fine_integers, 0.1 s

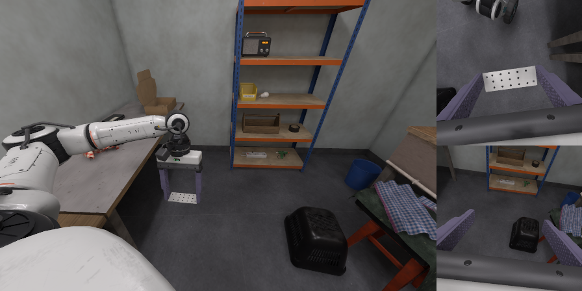R 425 -187 371, 70 46 -54, 56 -83 1, 128. L 340 374 117, -17 -11 -98, -53 85 0, 99. Base. Head 39 33. Camera 138 56 557, 65 53 -54, 63 -78 0
42455,-18675,37073,-24295,-7529,-13336,12800,34001,37429,11675,8168,-28282,912,9907,0,0,0,6808,5770

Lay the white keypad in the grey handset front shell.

42562,-18600,36994,-24307,-7529,-13314,12800,34083,37418,11594,8148,-28252,908,9323,928,-17,352,6786,5762
